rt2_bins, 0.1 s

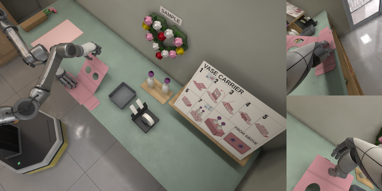R 798 123 956, 11 6 -99, 88 45 13, 39, tips 14 23 134, 25 78 135, 7 78 135, -11 44 71. L 535 121 789, -6 -3 -100, -59 81 1, 40, tips 31 -105 101, 29 -154 105, 5 -168 107, -19 -157 104. Base. Camera 858 -641 1930, 13 38 -91, 95 -32 0

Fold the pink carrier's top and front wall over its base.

0 128 127 128 128 128 129 153 128 128 128 128 128 128 128 128 128 128 128 128 128 128 128 128 128 128 164 128 128 128 128 128 128 128 129 129 128 128 128 128 128 128
